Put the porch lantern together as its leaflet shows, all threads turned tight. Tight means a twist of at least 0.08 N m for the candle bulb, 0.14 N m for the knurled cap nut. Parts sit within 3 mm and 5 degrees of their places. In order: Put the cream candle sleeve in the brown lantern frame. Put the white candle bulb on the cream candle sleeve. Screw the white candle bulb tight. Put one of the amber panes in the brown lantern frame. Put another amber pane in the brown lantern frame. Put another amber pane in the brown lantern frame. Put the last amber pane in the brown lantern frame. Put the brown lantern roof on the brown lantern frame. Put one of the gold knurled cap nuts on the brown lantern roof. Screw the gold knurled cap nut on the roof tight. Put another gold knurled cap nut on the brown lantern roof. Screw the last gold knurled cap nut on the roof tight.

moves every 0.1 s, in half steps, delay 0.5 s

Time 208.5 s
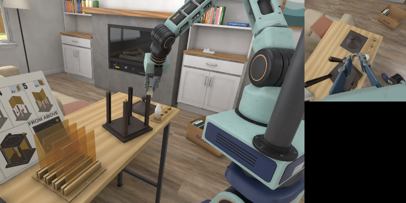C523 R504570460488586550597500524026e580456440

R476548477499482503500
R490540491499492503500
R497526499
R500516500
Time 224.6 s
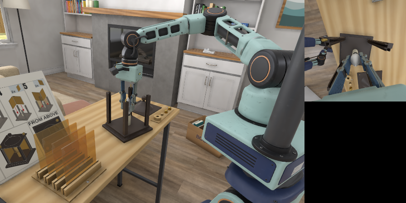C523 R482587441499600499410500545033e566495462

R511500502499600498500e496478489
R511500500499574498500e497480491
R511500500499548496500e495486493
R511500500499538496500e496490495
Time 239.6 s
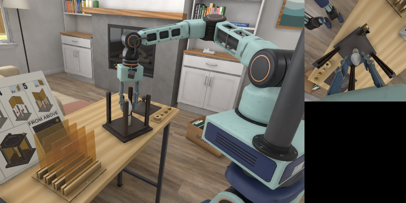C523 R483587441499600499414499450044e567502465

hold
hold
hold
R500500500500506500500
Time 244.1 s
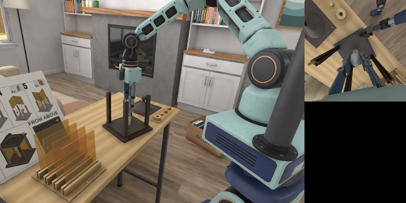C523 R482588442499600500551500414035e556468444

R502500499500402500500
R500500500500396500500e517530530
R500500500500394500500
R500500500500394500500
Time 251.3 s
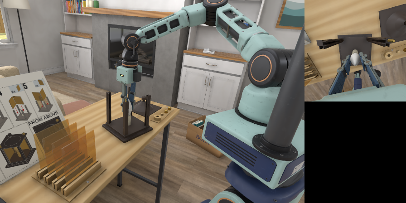C523 R482588442498600500554501584033e563485457

R500500500500508500500
R500500500500516500500
R500500500500520500500
R500500500500520500500
R500500500500514500500
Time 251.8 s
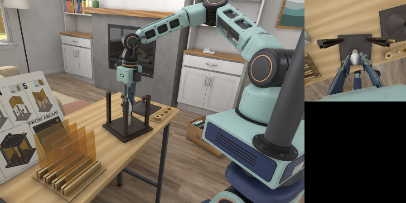C523 R482588442498600500553501585033e563485457

hold
hold
R500500500500500500515
hold
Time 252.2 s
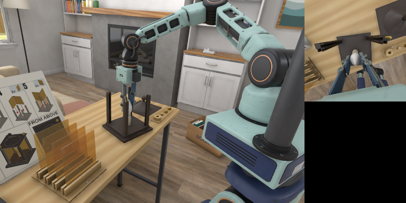C523 R482588442499600500562501578033e563484457

hold
hold
R500496500
R500482500
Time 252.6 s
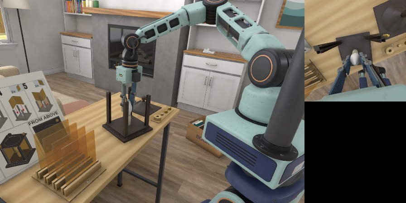C523 R482588442499600500565501576033e562483457

R500464500
R500442500
R500424500e519470489
R499412496500498500500e523466487
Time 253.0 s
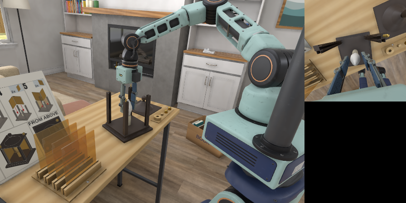C523 R482588442499600500565501576048e562483457

R495406487501490504494e520464484
R487426460501472508500e516470486
R478452436503456514489e508480488
R473478422504446518500e503494497
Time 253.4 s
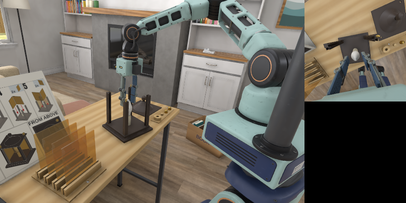C523 R482578441498600500565501576048e564479455

R473496414504442518494e497506503
R473506414502440518500
R470506413502440518495
R471504415501442519500
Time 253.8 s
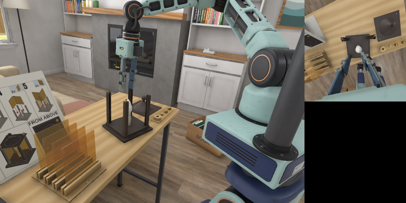C523 R480560435493600500553503585040e569472452

R471504410499442520500
R473506410496444518500
R474506412494446517497e473548519
R471504410492446518500e466556517
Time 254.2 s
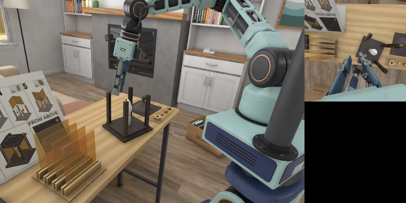C523 R474560417479598498511504599029e568472452

R471504410491448516500e460556513
R474504412490450514500e454562508
R473504410488450515500
R474506413488452513500
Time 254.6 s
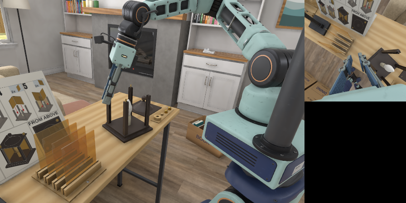C523 R468561397469594486467503594024e563478454

R478508423492456512500
R483520442493466509500
R491532463494480507500
R496532484497492503500
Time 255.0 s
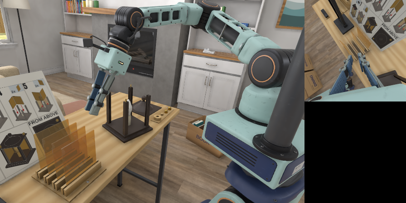C523 R462561378467589467433503574023e554490456

R500522496
R500514500
R500510500500500500500
R500504500
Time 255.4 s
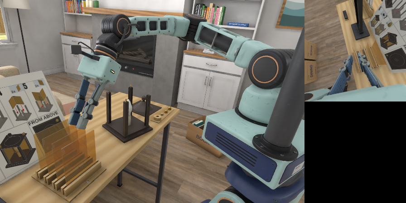C523 R457565363473584453414501551023e543502454

hold
hold
hold
hold
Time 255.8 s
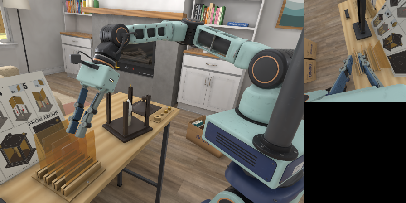C523 R457569361473583452413500549023e542506454

R502518499500498500500
R506536498
R503546497498498501500
R502548499e497534503
R500542500
R500530500
R500514500
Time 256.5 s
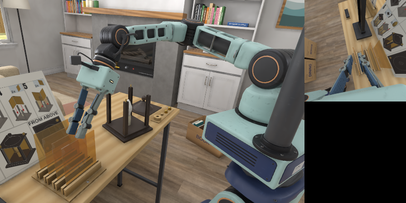C523 R457571361473583451413500549023e541507454

hold
hold
R500500500502500499477
hold
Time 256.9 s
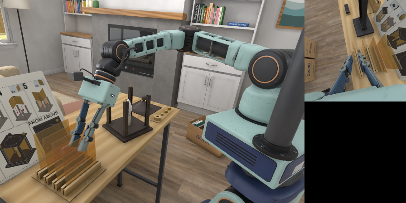C523 R457581361474583450412501548023e541513455

R500500500500500500500
hold
hold
hold
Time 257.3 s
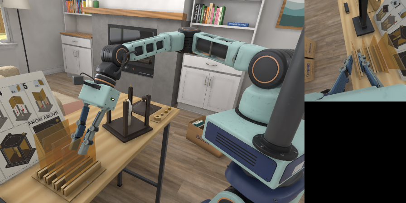C523 R457583361473583451412500548023e541514455

hold
hold
R500482500
R501464502
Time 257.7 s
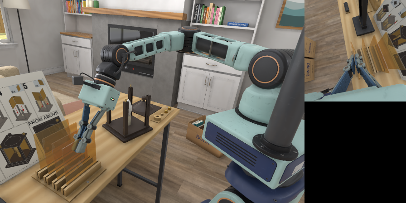C523 R458583361474583451412500548002e541513455

R501448504
R503436508
R512434526500502500500
R521434546498504501500e547478523
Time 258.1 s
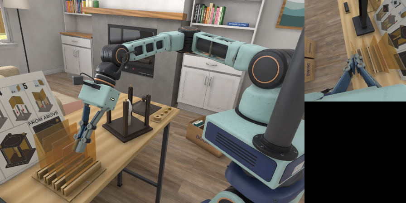C523 R458583361474583451412501548002e541513455

R528430558498506501500e560482529
R532430563498506501500e565480527
R534430564497508499500e567482524
R535430566497506499500
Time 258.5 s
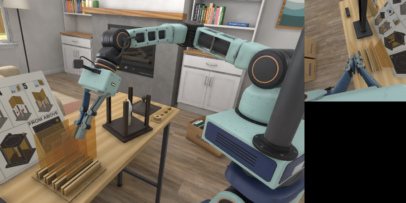C523 R458570362473583451412500548002e542508455

R533430567500506500500
R531430567500506500500
R530434570497508499500
R529438572497508499500
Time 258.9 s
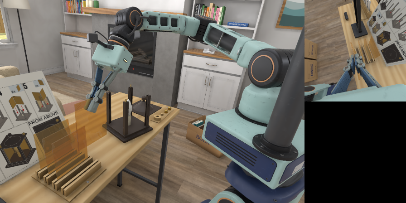C523 R465555375470582452415500553002e555502461

R523446581498508501500
R517454587500508500500
R511466594497508499500e533512507
R504478597498508501500
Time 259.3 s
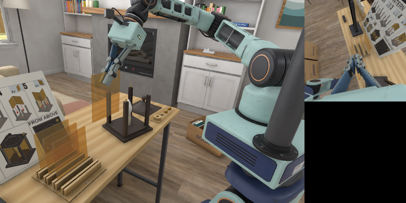C523 R472539390467582452418500557002e570498465

R497492601498508501500
R491502602500508500500
R487510603500508500500
R485516599500508500500
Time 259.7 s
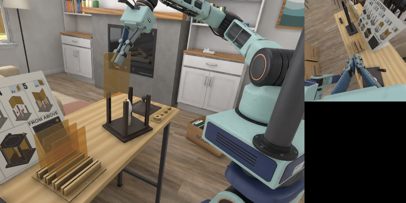C523 R477528409464581453422500562002e582497466

R486516595501510502500
R486516588501508502500
R491528567500506500500e491522503
R492538541e493528505
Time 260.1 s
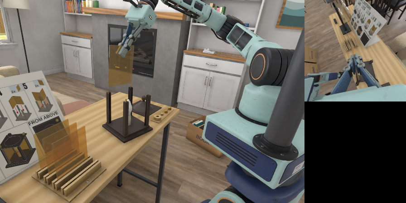C523 R476526431461580454425501566002e586501468

R495534517
R500524504
R500516500
R500508500
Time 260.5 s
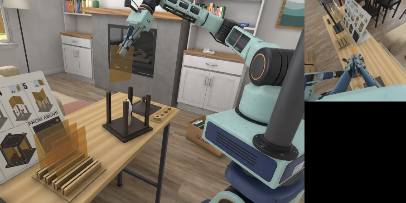C523 R473530451458579456429501570002e585504468

hold
R500500500
R500500500
hold
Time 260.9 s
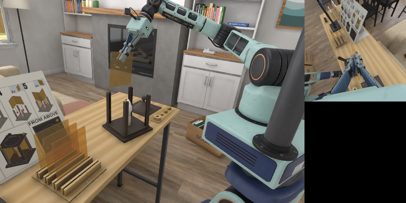C523 R473537455457579456430501571002e585509469

hold
R499502498
R498504494
R499506492501500502500
R498506490
R498506494
R499510496
R499512498
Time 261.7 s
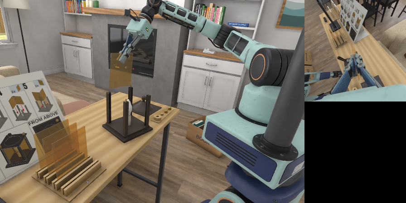C523 R472538455457579456430501571002e585509469

R503510501
R505506507
R507502508
R503502503505500496500
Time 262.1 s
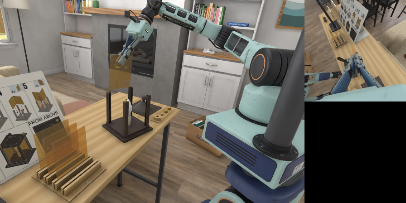C523 R472539453456579457430500571002e586510469

R499506498507500491500
R497508497509500490500
R496508500509500490500
R501500502500500500500
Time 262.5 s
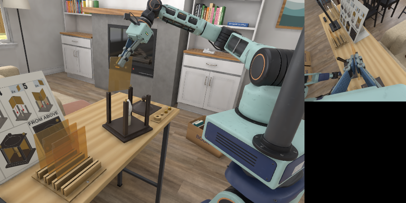C523 R472541453456578456430500571002e587512470

hold
hold
hold
hold
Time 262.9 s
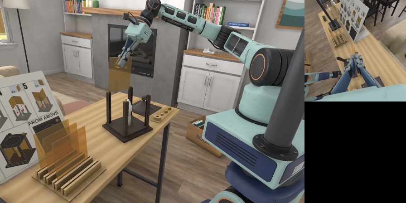C523 R472541452457580457430500571002e585510469

hold
R500490500
R500482500
R499484498
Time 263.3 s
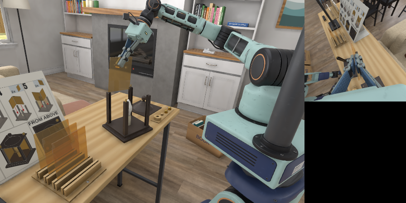C523 R472541453457580457429500571002e585510469

R499490498
R500492500
R501492502
hold
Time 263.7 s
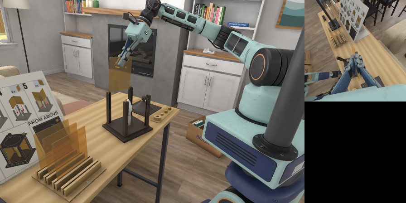C523 R472541453457580457430500571002e585510469

hold
hold
hold
hold
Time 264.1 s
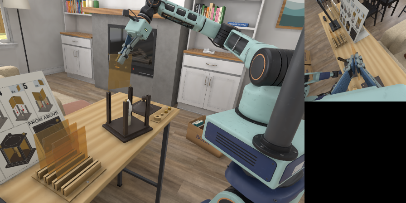C523 R472538452458580457429500571002e585508469

R502492499
R502486499498500501500
R502488499
R500494500
R500496500
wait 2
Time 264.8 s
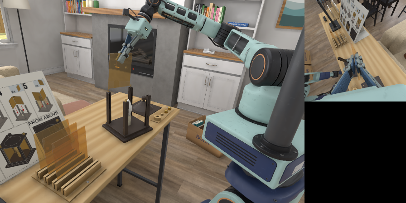C523 R472537452458580457429500571002e585507469

hold
hold
R501502497
R501506497
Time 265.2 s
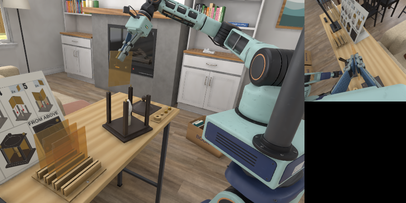C523 R472535452457579457429501571002e585507469

R500510500501500502500
R500512500
R500512500
R500510500
R501510502
R504508505
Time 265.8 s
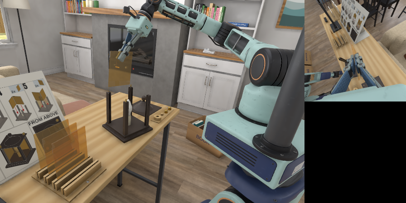C523 R472535452457579457429501571002e585507469

R507504506
R503502501501500497500
R497502497504500494500
R493504494506500493500
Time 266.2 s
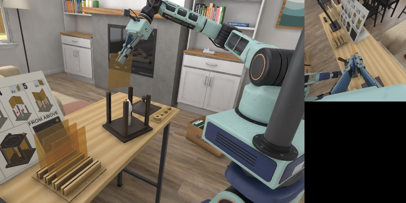C523 R472538452457579457429500571002e586509469

R493504492507500495500
R493506494505500496500
R493508494
R496510495
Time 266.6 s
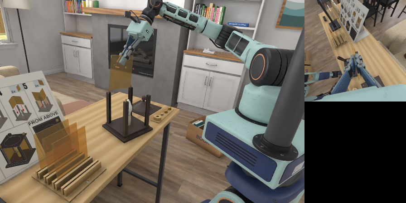C523 R473539453457580457430500571002e586509469

R497510497
R501500502
hold
hold
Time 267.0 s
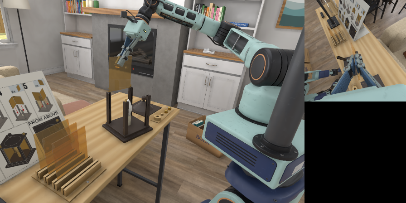C523 R471540451461583461429500571002e583506469

hold
hold
hold
R501492502
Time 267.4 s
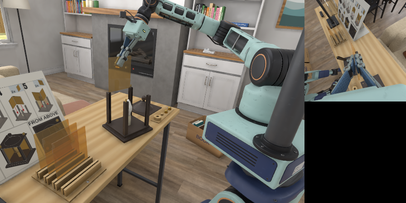C523 R471540451461583461429500571002e583506468

R501482502
R503478501497500503500
R505480502494500507500
R504486505494500507500
R501492504495500504500
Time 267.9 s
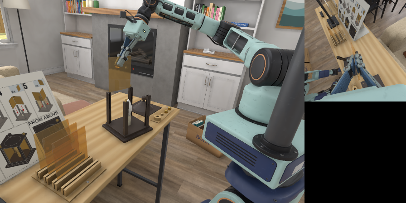C523 R471540451461583461429500571002e583506468

R500494500
R502496499498500501500
hold
R501500502
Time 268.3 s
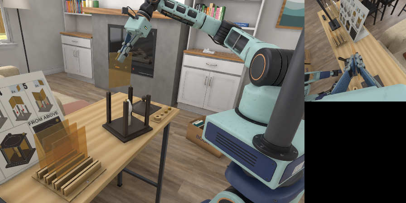C523 R472536452458581459429500571002e584505468

hold
hold
hold
R501506502501500502500
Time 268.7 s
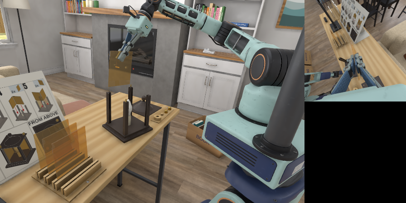C523 R472535452457580457429500571002e585506469

R500512504
R500512504
R499510503
R501506502
R501504502
